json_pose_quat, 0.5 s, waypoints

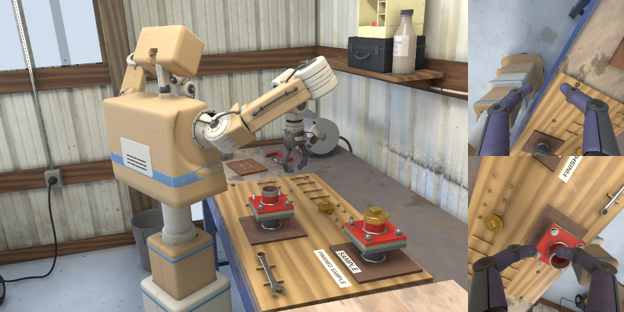R 301 -303 242, 0 0 -100, -100 0 0, 24, tips 0 -21 130, 0 20 130. L 300 295 242, 0 0 -100, 100 0 0, 42, tips 0 30 149, 0 -29 149. Base. Camera -690 -1153 740, 62 72 -32, 75 -66 -7
{"right": {"position": [0.301, -0.303, 0.242], "rotation": [0.002, -0.706, 0.708, 0.002], "gripper": 0.024, "thumb": [0.000, -0.021, 0.130], "index": [0.000, 0.020, 0.130]}, "left": {"position": [0.300, 0.295, 0.242], "rotation": [0.000, 0.706, 0.708, -0.001], "gripper": 0.042, "thumb": [0.000, 0.030, 0.149], "index": [0.000, -0.029, 0.149]}, "base": [0.000, 0.000, 0.000]}

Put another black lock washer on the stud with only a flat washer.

{"right": {"gripper": 0.025}, "left": {"position": [0.300, 0.296, 0.242], "gripper": 0.126, "thumb": [0.000, 0.076, 0.146], "index": [0.000, -0.074, 0.147]}}
